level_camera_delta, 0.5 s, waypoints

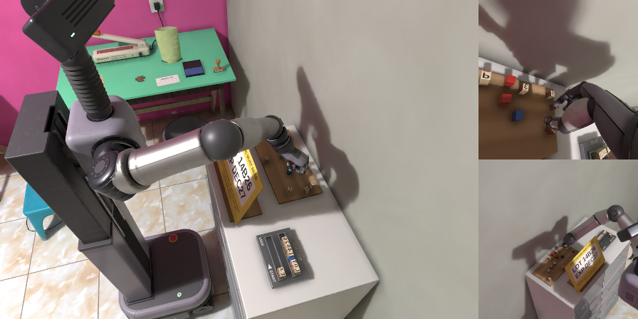R 174 821 643, -1 100 0, 92 0 -40, 12, tips 13 22 104, 13 57 105, 5 36 62, -8 34 55. Base. Camera 899, -1 76 65, 100 2 0

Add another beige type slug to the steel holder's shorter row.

R524511598501412500501t500500500i500500500m500500500r500500500 B500500500
